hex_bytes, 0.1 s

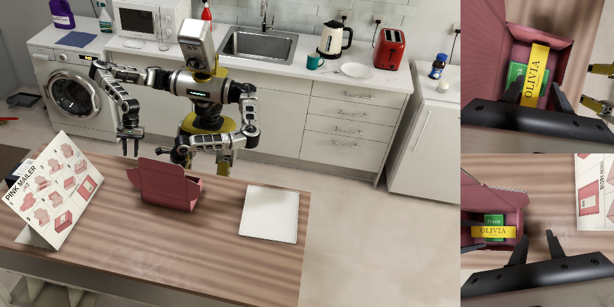R -400 1181 1350, -5 92 -38, -100 -3 5, 36. L -225 1268 1303, -30 95 8, 27 0 96, 54. Base. Camera 1373, 2 65 76, 100 -3 0

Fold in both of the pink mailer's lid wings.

8387F87EA85B7AE6B7ABC7A37FB70F7EE7B58078D8800800800
